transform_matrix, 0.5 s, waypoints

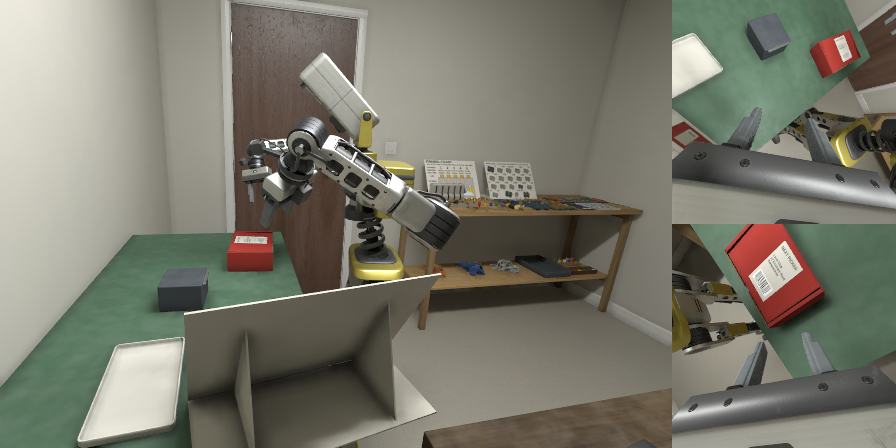R 410 -270 190, -14 41 -90, 96 -18 -23, 50. L 252 407 312, 32 -50 -81, -56 -79 27, 60. Base. Camera 157 1174 517, -4 -96 -28, -100 3 6
right matrix: 0.259 0.956 -0.136 0.410 0.894 -0.183 0.410 -0.270 0.367 -0.227 -0.902 0.190; gripper: 0.050
left matrix: 0.769 -0.556 0.315 0.252 -0.364 -0.787 -0.498 0.407 0.525 0.269 -0.808 0.312; gripper: 0.060
base: 0.000 0.000 0.000

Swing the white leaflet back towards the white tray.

right matrix: 0.258 0.956 -0.135 0.410 0.894 -0.184 0.409 -0.270 0.366 -0.227 -0.902 0.190
left matrix: 0.921 -0.039 0.387 0.158 0.139 -0.896 -0.422 0.580 0.364 0.442 -0.820 0.333
